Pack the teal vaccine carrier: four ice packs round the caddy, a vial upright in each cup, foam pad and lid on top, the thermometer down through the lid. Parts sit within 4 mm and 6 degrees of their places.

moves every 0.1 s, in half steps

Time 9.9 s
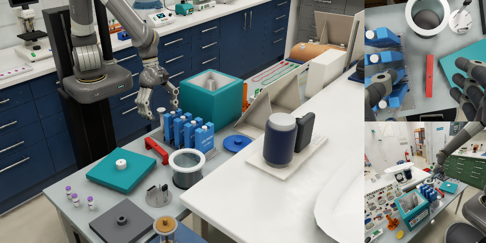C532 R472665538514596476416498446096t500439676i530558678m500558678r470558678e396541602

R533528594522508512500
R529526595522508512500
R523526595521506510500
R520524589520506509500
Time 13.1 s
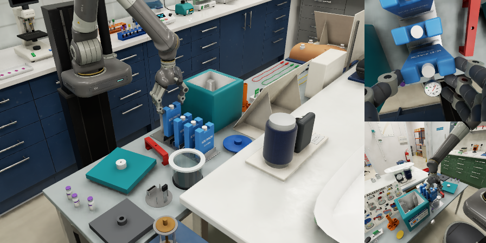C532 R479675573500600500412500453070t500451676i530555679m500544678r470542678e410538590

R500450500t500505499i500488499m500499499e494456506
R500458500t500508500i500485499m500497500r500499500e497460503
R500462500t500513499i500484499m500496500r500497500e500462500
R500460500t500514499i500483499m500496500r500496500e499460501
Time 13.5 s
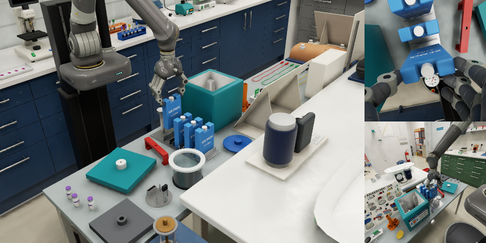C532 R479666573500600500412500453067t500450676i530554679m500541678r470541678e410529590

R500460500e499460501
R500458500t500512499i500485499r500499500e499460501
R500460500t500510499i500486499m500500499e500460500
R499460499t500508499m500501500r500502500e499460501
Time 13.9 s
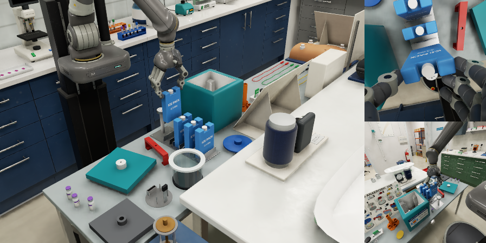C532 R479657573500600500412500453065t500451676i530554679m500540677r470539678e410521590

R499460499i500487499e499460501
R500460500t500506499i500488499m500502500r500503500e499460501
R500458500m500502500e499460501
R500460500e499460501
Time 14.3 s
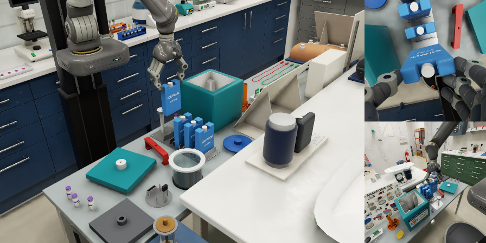C532 R479648572500600500412500453068t500450676i530554679m500541678r470542678e410512590

R500460500t500508499i500486499r500499500e499460501
R499462501t500510499i500484499m500499500e499460501
R500466500t500511499i500484498m500498500r500498500e501462499
R500476500i500485499e506468494
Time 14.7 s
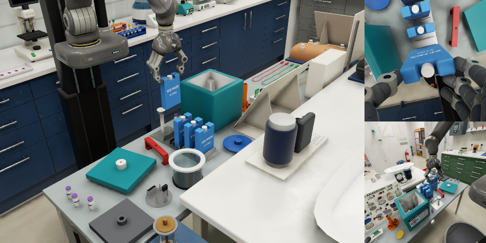C532 R479641573500600500412500453067t500450676i530554679m500541678r470541678e410504590

R500488500t500510499i500486499m500499500e504482496
hold
Rt500508499i500487499m500501500r500501500
Ri500488499
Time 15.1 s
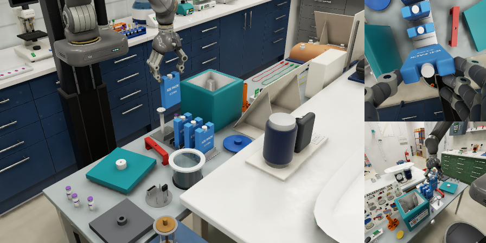C532 R479641573499600500412500453067t500450676i530554679m500541678r470540678e411502589

Rt500507499
R500496500
R510492504t500508499
R521484513t500509499i500486499
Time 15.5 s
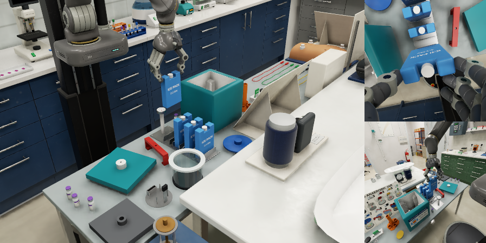C532 R481640573500600500412500453067t500450676i530554679m500541678r470541678e411502589

R539478523
R552472530499502499500i500487499
R566464539
R576458543
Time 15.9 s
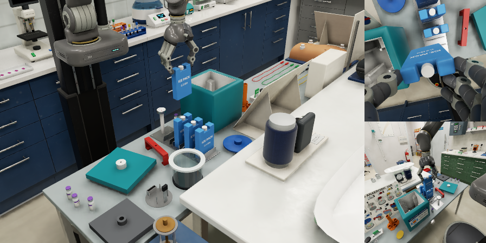C532 R493633581500600500411500454067t500450676i530554679m500541678r470541678e415503591

R583464548
R588472551
R591478551500502500500e555528494
R590482552e558532494
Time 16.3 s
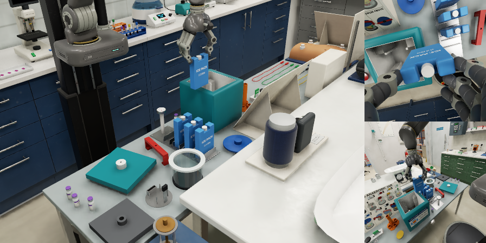C532 R513628591499600500411499455067t500450676i530554679m500541678r470541678e426507591

R588486551500502497500
R586486551
R574494545
R562506535
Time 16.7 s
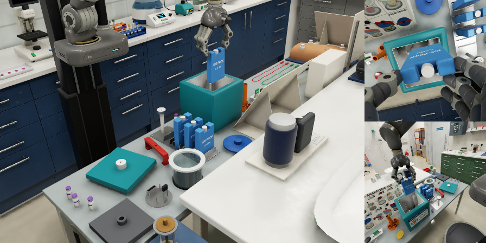C532 R531626601500600500410499455067t500450676i530554679m500541678r470541678e440515592

R542514523
R525516514
R513510507
hold
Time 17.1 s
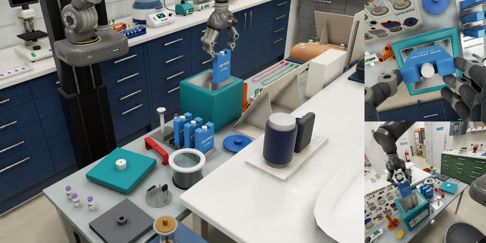C532 R537630604500600500410500455067t500450676i530554679m500541678r470541678e447520593

hold
R497496500
R499496501
hold
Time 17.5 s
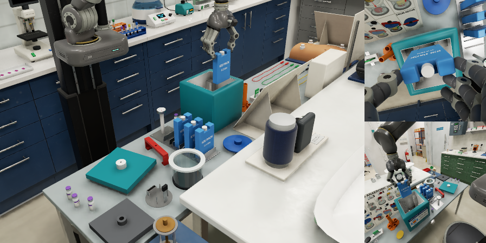C532 R536629604500600500410500455067t500450676i530554679m500541678r470541678e446520593

R499496501
hold
hold
hold
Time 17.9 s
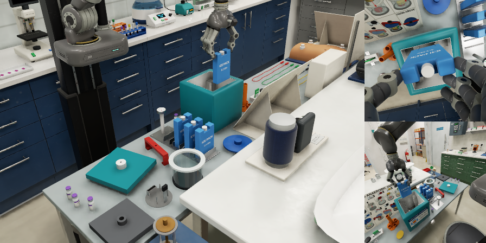C532 R536629604500600500410500455067t500450676i530554679m500541678r470541678e446520593

R500508500500502500500
R500522497
R501532496
R503536494
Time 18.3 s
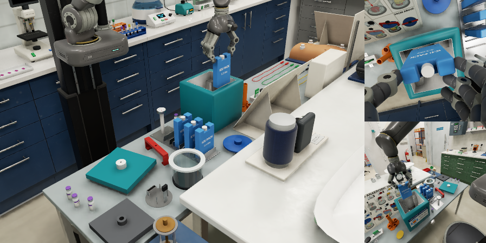C532 R537635604500600500410500456067t500450676i530554679m500541678r470541678e448522593

R501536496e514518489
R500538497
R501536499
R499534501
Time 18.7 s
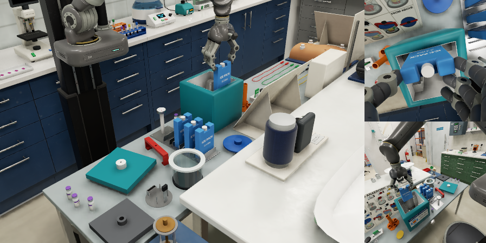C532 R537644603500600500410500456067t500450676i530554679m500541678r470541678e451526591

R499542501
R500552500
R500564500
R500570500
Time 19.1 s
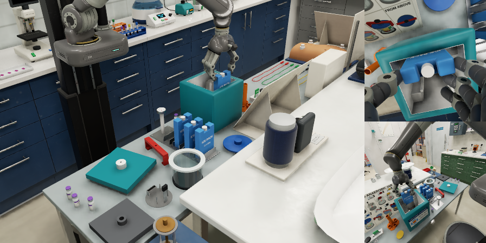C532 R537657604500600500410500456067t500450676i530554679m500541678r470541678e456531590

R499570501e526536492
R499564501
R499552501
R499538501
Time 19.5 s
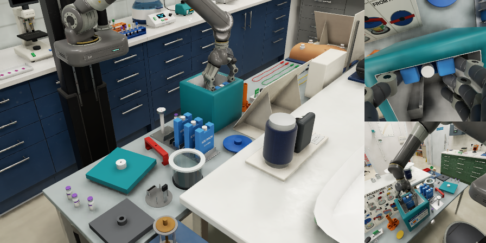C532 R537671604500600500410500456067t500450676i530554679m500541678r470541678e461539589

R500524500
R499512499
R500504500
R500498500
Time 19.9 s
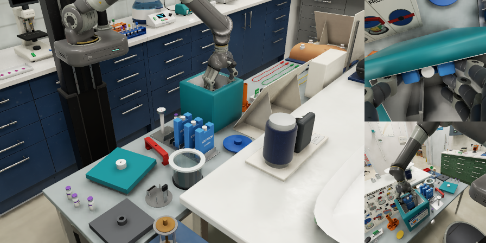C532 R537674604500600500410500456067t500450676i530554679m500541678r470541678e463541589

hold
hold
hold
hold
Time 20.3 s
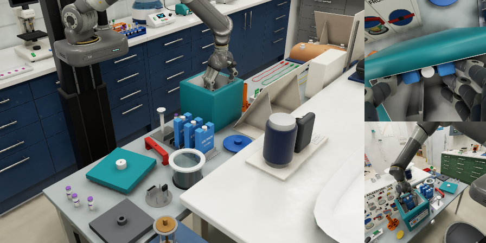C532 R537673604500600500410500456067t500450676i530554679m500541678r470541678e463541589

R500498497
hold
hold
R500498497500502500500t500506500i500490499
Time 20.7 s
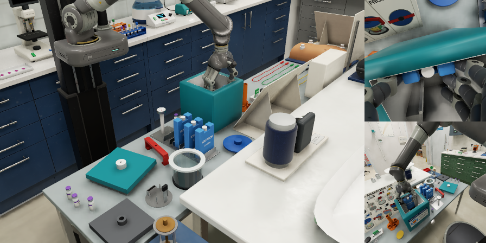C532 R537674604500600500410500456067t500450676i530554679m500541678r470541678e463541589

Rt500502500i500497500
Rt500499500i500501500m500501500r500501500
hold
R500496500t500498500i500501500m500503500r500503500
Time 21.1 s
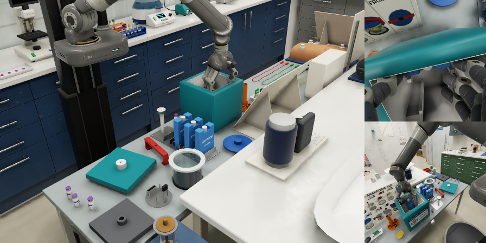C532 R537673604500600500410500456069t500450676i530555679m500542677r470542678e463541589

R499496501t500496500i500503500m500504500r500504500
Rt500495500i500502500m500504500r500504500
Rt500495500i500499500
Ri500496500
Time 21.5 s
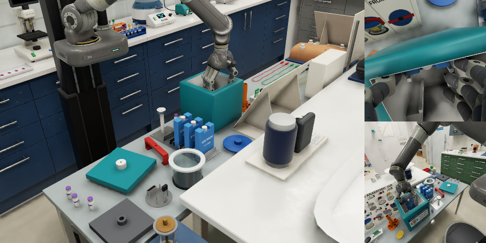C532 R537673604500600500410500457076t500446676i530556679m500545677r470545678e462540590

Rt500496500i500494500
R500496500i500495500
R500484500
R501468499t500495499i500502500m500506500r500506500
